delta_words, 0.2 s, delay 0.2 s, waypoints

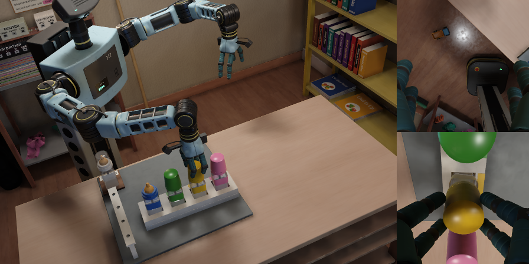R -119 929 925, -1 100 0, -39 0 92, 38, tips 19 -27 130, 19 27 131, -19 27 131, -19 -27 131. L 35 854 1400, 0 100 0, -46 0 -89, 112, tips 19 66 131, 19 -66 131, -19 -66 131, -19 66 131. Base. Camera 1107, -7 64 76, 99 11 0

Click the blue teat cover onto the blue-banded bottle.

R up 2 tipaway 0 open 8t499496500i500504500m500504500r500496500 L away 1 tipaway 0 B500500500
